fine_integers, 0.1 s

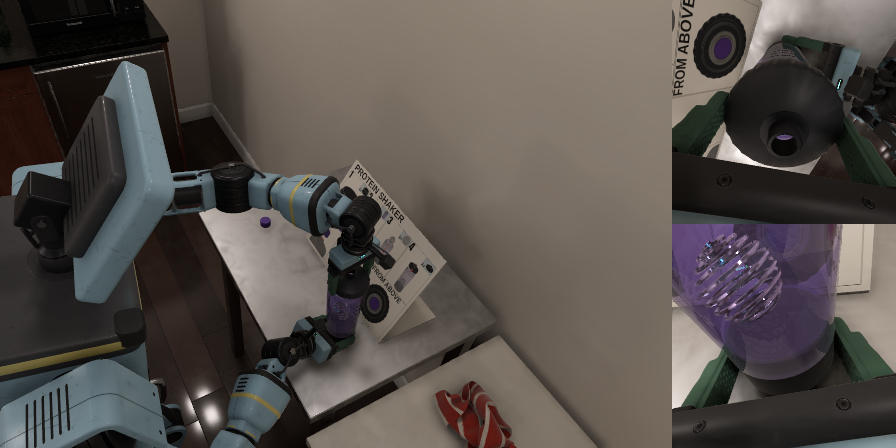R 541 15 16, 88 29 -39, 32 -95 2, 79. L 547 14 229, -1 0 -100, -96 -27 1, 95. Base. Camera 160 -641 1191, 32 62 -72, 92 -37 8
54142,1520,1590,-24522,-4132,-16361,7857,54684,1396,22884,25037,-18887,-61,9457,0,0,0

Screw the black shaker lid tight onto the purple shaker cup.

54139,1518,1572,-24545,-4151,-16361,6895,54502,1871,21984,25031,-18886,-66,8478,-7,3,2
